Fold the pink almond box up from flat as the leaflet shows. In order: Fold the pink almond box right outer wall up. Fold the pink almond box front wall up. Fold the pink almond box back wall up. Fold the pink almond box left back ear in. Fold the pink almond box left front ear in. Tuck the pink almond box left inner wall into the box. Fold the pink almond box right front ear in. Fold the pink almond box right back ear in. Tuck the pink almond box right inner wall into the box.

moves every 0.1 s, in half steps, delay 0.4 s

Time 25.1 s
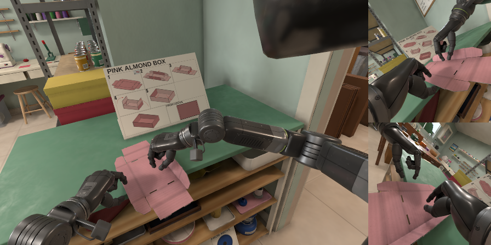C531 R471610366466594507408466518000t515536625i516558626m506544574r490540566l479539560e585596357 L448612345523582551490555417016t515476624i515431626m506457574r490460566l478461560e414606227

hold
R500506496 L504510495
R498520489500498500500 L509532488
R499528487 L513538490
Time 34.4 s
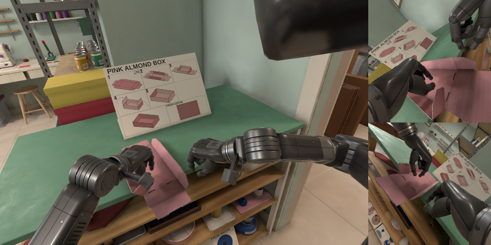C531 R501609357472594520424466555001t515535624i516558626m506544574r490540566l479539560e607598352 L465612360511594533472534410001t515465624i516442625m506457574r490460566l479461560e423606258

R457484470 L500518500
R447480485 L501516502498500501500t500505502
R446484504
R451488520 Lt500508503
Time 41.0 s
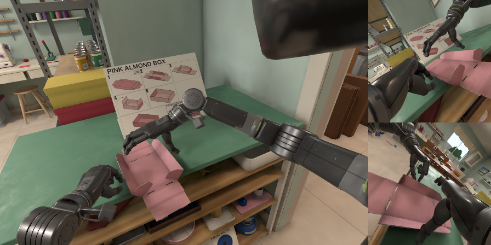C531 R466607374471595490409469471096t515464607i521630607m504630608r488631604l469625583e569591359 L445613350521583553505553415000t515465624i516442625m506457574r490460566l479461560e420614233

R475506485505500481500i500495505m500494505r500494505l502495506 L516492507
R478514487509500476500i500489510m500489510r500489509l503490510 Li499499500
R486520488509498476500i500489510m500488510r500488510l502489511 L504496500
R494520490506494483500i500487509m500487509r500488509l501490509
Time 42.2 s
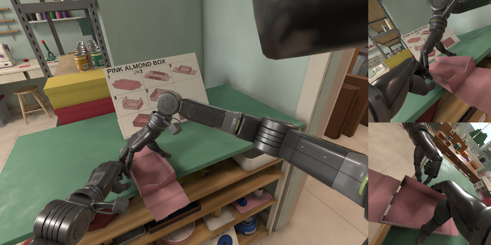C531 R460613369495600498407494465096t515464606i521607623m504608624r488608621l472605602e555583358 L450611352521583553505553415002t515465624i516441625m506456574r490460566l479461560e422616237

Rt500504503i500497502m500498501r500498501l500499501 L490484476500500500500
Rt501503502i500497502m500497501r500497501l500498501
R504504500t500502501i500496502
R504504500m500498501
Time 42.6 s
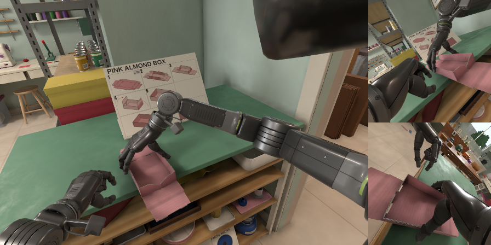C531 R460613369495600498407495463096t515470612i521609622m504611622r488609621l472605602e555583358 L443607340520582553505553415012t515472624i515434625m506456574r490460566l479461560e417610224

Rl500501499
R510504506500508500500l500502499 L520496498501504502500
R518500519500522500500 L551492495503512505500
R527500530498534501500 L573494494505518509500
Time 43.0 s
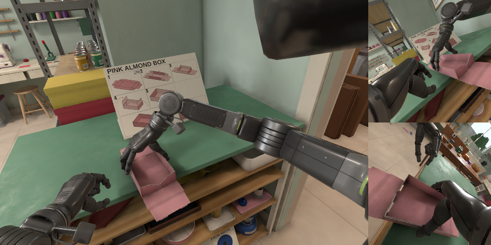C531 R461613369494600498408493461096t515475616i521608623m504608624r488607622l472602604e556583358 L441606337521582553506553415012t515472624i515434625m506456574r490460566l479461560e416608221

R529500534498538501500 L581502496508522509500
R528498532500536500500 L580516497508522509500
R526500531501536502500 L578528498508520509500
R526500531501536502500e536496506 L562532498505518509500
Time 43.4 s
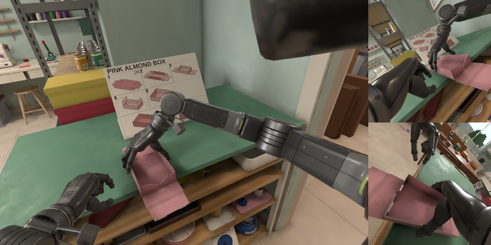C531 R462613371494600498405494468096t515475615i521607623m504607624r488607622l472603603e558584359 L446605337521582553501554416012t515472624i515434625m506456574r490460566l479461560e416609221

R526500531500536500500e534494506 L541534499503514505500
R524502528500532500500e527498503 L522526501502510503500
R518504519500524500500e520502502
R513504513500516500500e514500501
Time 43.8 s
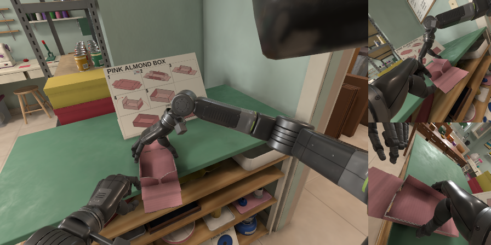C531 R467613378493600500400493495096t516475615i521607623m504607624r488607622l472603603e567585360 L463609336524581554484558420012t515472624i515434625m506456574r490460566l479461560e419613225

Re504504500
Rt499502501i500498501l500499501 L502498499
hold
hold
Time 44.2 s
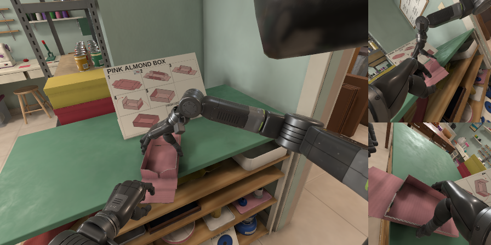C531 R472613384493600501402493519096t516475615i521607623m504607624r488607622l472603603e572583361 L469614337525581553476559423012t515472624i515434625m506456574r490460566l479461560e420615225

Ri500496501 L503522510
Rt498501501 L504544523
L505534536
Ri499498501 L506504545
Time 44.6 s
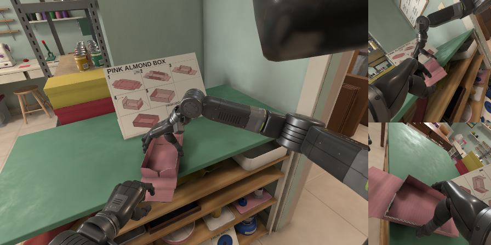C531 R472613385493600502403493522096t516475615i521609623m504607624r488607622l472603603e573583361 L469614336525581553476558422012t515472624i515434625m506456574r490460566l479461560e420615225

Rt499503502 L505468536
L503444521
L504428523
Rt499502501i500496501 L505430532
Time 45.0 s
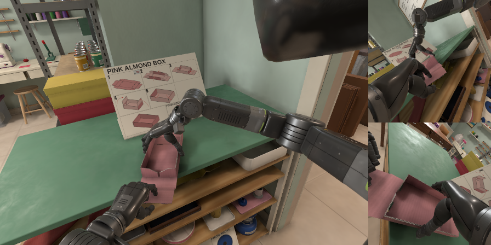C531 R472613385494600502403493522096t515474615i521607623m504607624r488607622l472603603e573583361 L469620342526581553476559423012t515472624i515434625m506456574r490460566l479461560e423618228

L506438545
L506450552t500498500
L507466551
L506478541
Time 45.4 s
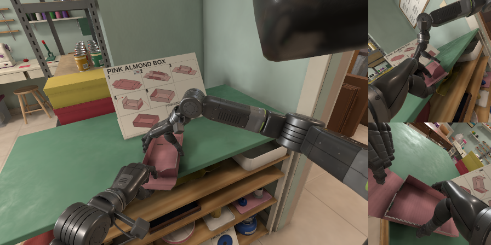C531 R472613385494600502403494522096t515475616i521609623m504607624r488608621l472603603e573583361 L470608349525581553476558422013t515474624i515434625m506456574r490460566l479461560e422616238

Ri500498501 L500486493
L496492442t500498500
Rt499502501i499498501 L491502410t500498500
Ri499497501 L489516399t500499500
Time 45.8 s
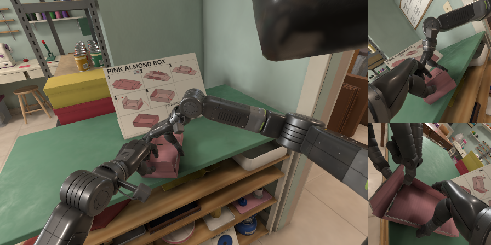C531 R472613385494600502403494522096t515474615i521607623m504607624r488608622l472603603e573583361 L471599360525581553476558422013t515474625i515434625m506456574r490460566l479461560e423611252

L492532409
L495546426t500501500
L498556462
L502558496
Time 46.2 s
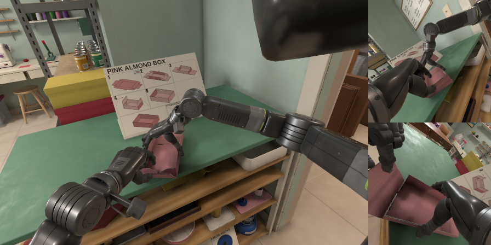C531 R472613385494600502403494522096t515474615i521608623m504607624r488608621l472603603e573583361 L470599350525581553476559422011t515472625i515434625m506456574r490460566l479461560e421611244

L509534527495500499500
L512504544491500496500
L513478546493500497500
L512466539498500497500
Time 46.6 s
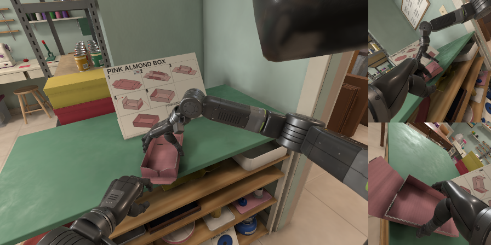C531 R472613385494600502403493522096t515475615i520608623m504607624r488608622l472603603e573583361 L469610335525581553476559423012t515472625i515434625m506456574r490460566l479461560e419614226

L509462539498500497500
L506464545498500497500
L507474551495502499500
L508482553488502500500
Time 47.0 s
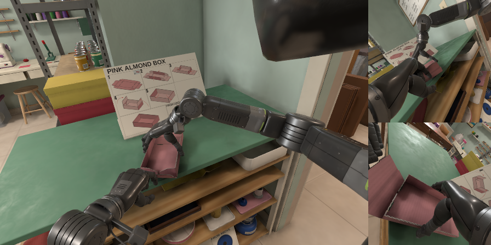C531 R472613385494600502403493522096t515474615i521608623m504607624r488608622l472603603e573583361 L471610343527582550478556420012t515472625i515434625m506456574r490460566l479461560e421616234

L512492551478500502500
L511502547470498504500
L511512538465498504500
L509520527465496504500
